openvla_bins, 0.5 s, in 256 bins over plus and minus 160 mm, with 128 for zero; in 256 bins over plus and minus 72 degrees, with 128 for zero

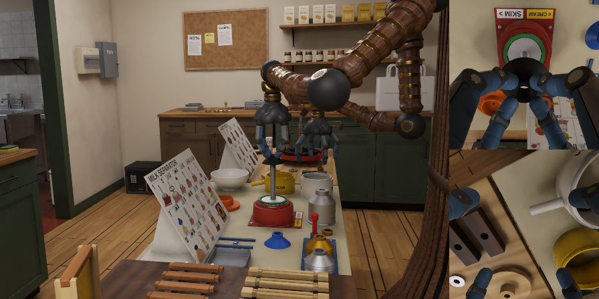R 420 34 1961, 4 98 19, -99 6 -14, 148, tips 0 -84 179, 84 0 179, 0 84 179, -83 0 179. L 172 11 1539, 3 98 19, 55 15 -82, 28, tips 0 24 178, 24 0 179, 0 -24 178, -24 0 179. Base. Camera 1337, -3 -98 -19

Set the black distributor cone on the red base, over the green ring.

128 128 128 128 128 128 194 128 128 128 128 128 128 128 128 128 128 128 128 129 168 136 128 128 128 18 128 128 128 128 128 128 128 128 128 127 129 128 128 128 128
